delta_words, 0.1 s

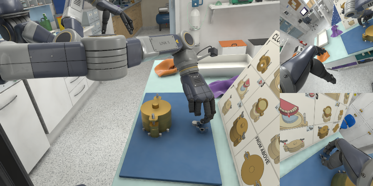R 155 387 529, 0 100 0, 28 0 -96, 23, tips 15 28 124, 24 66 125, 7 66 125, -10 41 65, -22 39 59. L -116 171 867, 0 100 0, -100 0 -7, 96, tips 15 12 123, 21 -106 124, 4 -106 125, -13 -107 122, -28 -104 102. Base. Camera 433, -5 47 88, 99 11 0

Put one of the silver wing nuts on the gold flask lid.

R left 1 down 16 tipaway 0 close 8t501508498i499497499m500496499r500500499l500500499 L right 0 B500500500
